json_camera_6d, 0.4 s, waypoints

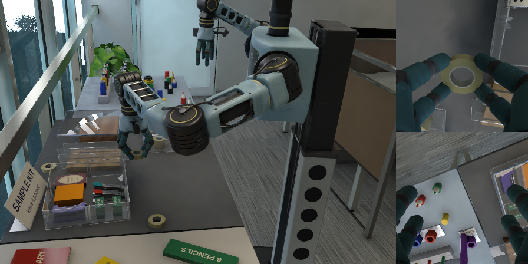R 29 -301 1567, -4 91 42, -21 41 -89, 90, tips 19 -53 131, 19 53 131, -19 53 131, -19 -53 131. L -189 62 1176, 4 90 44, -96 15 -22, 23, tips 19 19 130, 19 -20 131, -19 -20 131, -19 22 131. Base. Camera 1451, 4 -91 -42
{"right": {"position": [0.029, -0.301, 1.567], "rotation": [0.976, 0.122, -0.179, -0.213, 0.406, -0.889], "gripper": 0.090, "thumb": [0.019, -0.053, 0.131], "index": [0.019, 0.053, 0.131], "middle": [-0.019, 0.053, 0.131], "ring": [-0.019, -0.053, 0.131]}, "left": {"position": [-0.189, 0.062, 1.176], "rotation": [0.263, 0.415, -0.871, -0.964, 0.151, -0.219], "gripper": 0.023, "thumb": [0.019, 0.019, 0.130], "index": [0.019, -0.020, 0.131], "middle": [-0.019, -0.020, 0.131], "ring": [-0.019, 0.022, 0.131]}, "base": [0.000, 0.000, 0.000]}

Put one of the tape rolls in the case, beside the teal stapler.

{"right": {"position": [0.029, -0.301, 1.567], "rotation": [0.976, 0.121, -0.179, -0.213, 0.406, -0.889], "gripper": 0.090, "thumb": [0.019, -0.053, 0.131], "index": [0.019, 0.053, 0.131], "middle": [-0.019, 0.053, 0.131], "ring": [-0.019, -0.054, 0.131]}, "left": {"position": [-0.275, 0.084, 1.146], "rotation": [0.246, 0.417, -0.875, -0.969, 0.137, -0.207], "gripper": 0.008, "thumb": [0.019, 0.010, 0.127], "index": [0.019, -0.007, 0.126], "middle": [-0.019, -0.006, 0.125], "ring": [-0.019, 0.008, 0.126]}, "base": [0.000, 0.000, 0.000]}
